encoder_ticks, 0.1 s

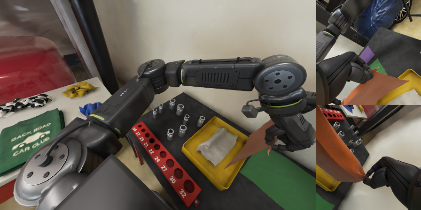R joints 103 44 -95 76 115 -60 -51, 628 -186 298, 25 -6 -97, 26 97 1, 0, tips 12 33 104, 14 47 105, 5 37 55, -9 35 48, -19 34 44. L joints 96 13 -76 98 101 -66 -22, 418 -128 320, 17 -5 -98, 26 97 -1, 0, tips 12 -34 103, 14 -46 104, 5 -38 53, -9 -36 47, -18 -35 43. Torso joints 676. Base. Head 36 44. Camera 121 47 601, 58 43 -69, 59 -81 0
3217,2543,972,2910,3359,1366,1463,0,12,33,104,14,47,105,5,37,55,-9,35,48,-19,34,44,3136,2195,1180,3158,3199,1301,1793,0,12,-34,103,14,-46,104,5,-38,53,-9,-36,47,-18,-35,43,676,0,0,2048,2460,2544

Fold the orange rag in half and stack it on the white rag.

3217,2544,972,2910,3359,1366,1464,0,13,39,102,15,41,103,5,37,55,-9,35,48,-18,34,44,3136,2195,1180,3158,3199,1301,1794,0,14,-45,99,16,-34,99,5,-38,53,-9,-36,47,-18,-35,43,676,0,0,2048,2460,2544
